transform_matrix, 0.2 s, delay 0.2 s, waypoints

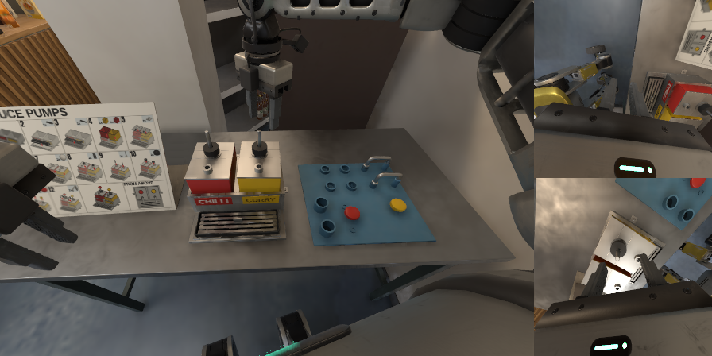R 500 -133 1022, 0 0 -100, -89 -46 0, 58. L 280 200 1031, 0 0 -100, 92 -38 0, 22. Base. Head -17 49. Camera 115 -23 1267, 63 -19 -75, -29 -96 0
right matrix: 0.460 -0.888 -0.003 0.500 -0.888 -0.460 0.000 -0.133 -0.001 0.002 -1.000 1.022; gripper: 0.058
left matrix: 0.385 0.923 -0.001 0.280 0.923 -0.385 -0.003 0.200 -0.003 0.000 -1.000 1.031; gripper: 0.022
base: 0.000 0.000 0.000
head: -0.299 0.851

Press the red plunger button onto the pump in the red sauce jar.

right matrix: 0.455 -0.891 -0.001 0.448 -0.891 -0.455 -0.004 -0.200 0.003 0.003 -1.000 0.982
left matrix: 0.377 0.926 -0.003 0.280 0.926 -0.377 -0.001 0.200 -0.002 -0.002 -1.000 1.032
head: -0.310 0.849
